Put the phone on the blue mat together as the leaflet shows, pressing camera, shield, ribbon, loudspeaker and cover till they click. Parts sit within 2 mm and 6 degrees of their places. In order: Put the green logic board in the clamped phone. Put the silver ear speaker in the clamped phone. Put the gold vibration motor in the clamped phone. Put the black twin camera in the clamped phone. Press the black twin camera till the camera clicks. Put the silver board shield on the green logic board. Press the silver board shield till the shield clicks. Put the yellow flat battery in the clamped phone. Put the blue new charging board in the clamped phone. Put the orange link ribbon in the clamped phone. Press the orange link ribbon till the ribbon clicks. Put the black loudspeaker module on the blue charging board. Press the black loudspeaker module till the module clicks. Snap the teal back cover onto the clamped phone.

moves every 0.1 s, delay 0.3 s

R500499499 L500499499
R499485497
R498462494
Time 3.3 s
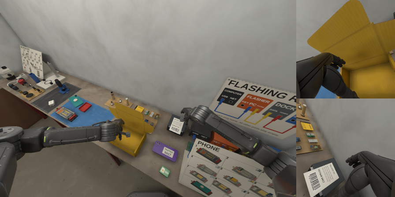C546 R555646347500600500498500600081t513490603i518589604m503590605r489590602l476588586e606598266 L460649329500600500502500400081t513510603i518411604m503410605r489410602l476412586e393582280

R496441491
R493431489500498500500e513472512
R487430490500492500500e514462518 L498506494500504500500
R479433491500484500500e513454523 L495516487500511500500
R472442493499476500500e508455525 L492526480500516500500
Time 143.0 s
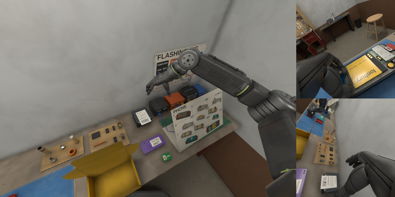C546 R512590344500600500401500515081t513490603i518589604m503590605r489590602l476588586e593565300 L338679214480597490454499589004t515473590i516451591m505463554r491465548l482465544e373572239

hold
Lt499498499i500502499
Lt500499500i500501500
Lt500501500i500499500
Lt500502500i500498500
Lt500503500i500497500
Lt500502500i500496500m500500501r500500501l500500501
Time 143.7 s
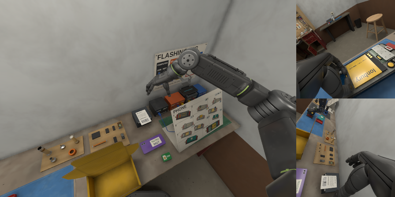C546 R512590344500600500401500515081t513490603i518589604m503590605r489590602l476588586e593565300 L338679214480597490454499589004t515473590i515451591m505463554r491465548l482465544e373572239

Lt500500501i499497500m500501505l500500502
Lt500499500r500500501
L500498499m500500503r500500502
L501496500l500500501
L501493500
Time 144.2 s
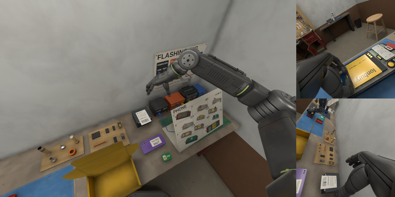C546 R512590344500600500401500515081t513490603i518589604m503590605r489590602l476588586e593565300 L338679214480597490454499589008t515476590i515447591m505463555r491465549l482465545e373572239

L501492499m500500502r500500502l500500501
L501493499m500500503l500500501
L501495499m500500503l501502503
Lr500500502
Lm500500501l501501502
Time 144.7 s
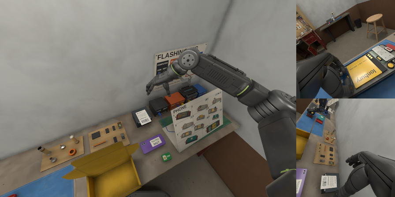C546 R512590344500600500401500515081t513490603i518589604m503590605r489590602l476588586e593565300 L338678214479597490454499589007t515475590i515446591m505463559r491465551l481465546e373571239

hold
Lr500500501
L501498499r500501502
L501494499t500497499i500502499r500501501
L501486500t500500501i500500501r500501501
L503474504500496500500
L506464509501490500500t500501501
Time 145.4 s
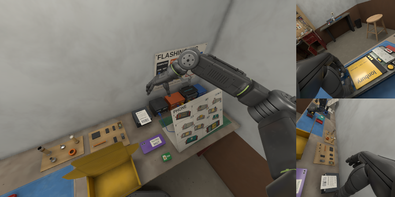C546 R512590344500600500401500515081t513490603i518589604m503590605r489590602l476588586e593565300 L338677214480597490454499589007t515475590i515446591m505464562r491465555l482467550e372569238

L511466518503480500500
L516473526504471499500
L519483532505465498500
L520488535506463498500
L520492536506463498500
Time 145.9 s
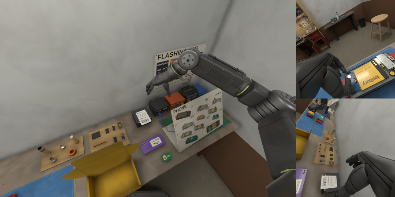C546 R512590344500600500401500515081t513490603i518589604m503590605r489590602l476588586e593565300 L339667217480597489446498584007t515474591i515446592m505464562r491466555l482467550e371559233

L520493535506463499500
L520493535506463499500
L521493535506463498500
L521493535506463498500
L520494535506463498500
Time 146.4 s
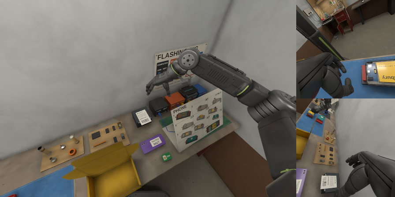C546 R512590344500600500401500515081t513490603i518589604m503590605r489590602l476588586e593564300 L348661232488599488409494542007t515474591i515446592m505464562r491466555l482467550e370556231

L520494534506462498500
L520494534506462498500
L521493534506462499500e500490487
L522493535505463499500e501489486
L522493536505463499500e501491485
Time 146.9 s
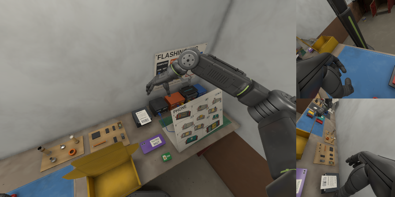C546 R512590344500600500401500515081t513490603i518589604m503590605r489590602l476588586e593565300 L355659246495599491400494495007t515474591i515446592m505464562r491466555l482467550e370554230

L523494537505462499500
L524495539504462499500
L525496539503462499500
L527496541503462500500
L528496543502462500500
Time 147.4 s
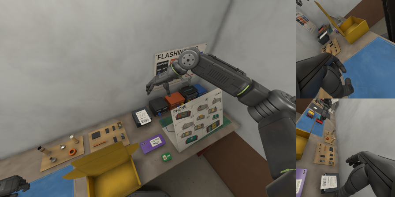C546 R512590344500600500401500515081t513490603i518589604m503590605r489590602l476588586e593564300 L364657261499600496417497444007t515474591i515446592m505464562r491466555l482467550e371550225

L529496544501462500500
L530497545501463500500
L533497545500463500500
L538496547500463500500e500527507
L544493549500465500500e497521528
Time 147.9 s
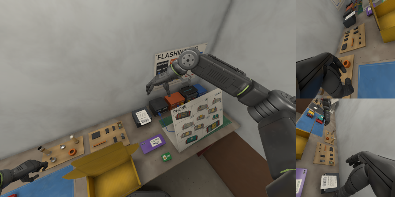C546 R511590344500600500401500515081t513490603i518589604m503590605r489590602l476588586e593565300 L375655279500600499458500409007t515474591i515446592m505464562r491466555l482467550e371548222

L550490551501468501500
L557488551501473501500
L563487548501479501500
L565487544501483500500
L565488541500485500500
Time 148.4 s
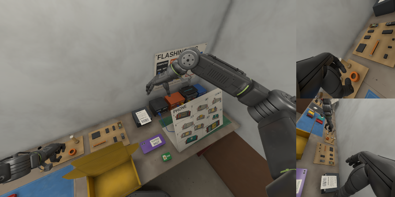C546 R511590344500600500401500515081t513490603i518589604m503590605r489590602l476588586e593564300 L391654299501600499509499400007t515474591i515446592m505464562r491466555l482467550e370556229

L564494540500486500500
L562505538500487501500
L548528530500490501500
L532549519
L516559508500497500500
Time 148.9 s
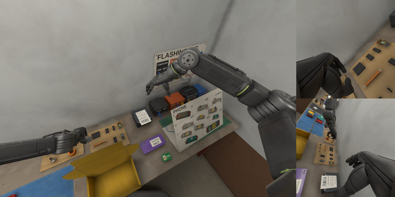C546 R511590344500600500401500515081t513490603i518589604m503590605r489590602l476588586e592564300 L416649318501600500535500406007t515474591i515446592m505464562r491466555l482467550e375562258

L506557502
L501539498
L499520498
hold
hold
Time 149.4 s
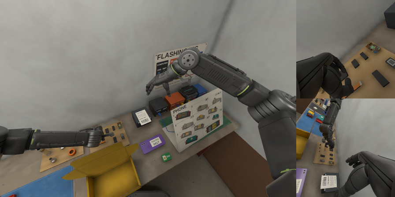C546 R511590344500600500401500515081t513490603i518589604m503590605r489590602l476588586e592564299 L430667327500600499544499410007t515474591i515446592m505464562r491466555l482467550e388575277

hold
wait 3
L499500499
hold
hold
hold
